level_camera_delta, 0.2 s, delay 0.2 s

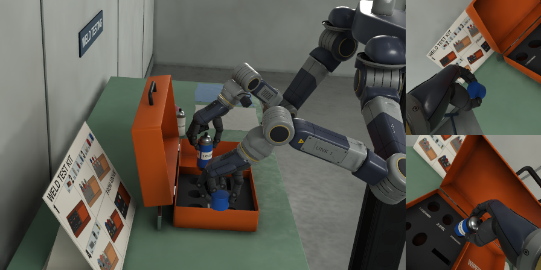R 52 652 1423, 0 100 0, -98 0 -22, 37, tips 15 20 124, 23 73 125, 5 72 125, -10 43 56, -22 42 51. L 84 625 1072, 0 100 0, 98 0 -22, 37, tips 15 -20 124, 24 -72 125, 6 -72 126, -10 -43 56, -22 -42 51. Base. Camera 837, 3 40 92, 100 -7 0

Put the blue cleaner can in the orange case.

R488505414499497501485t501523494i499487497m500488496r500500500l500500500 L499501496501507500485t501486498i499508498m500506498r499500500l500500500 B500500500
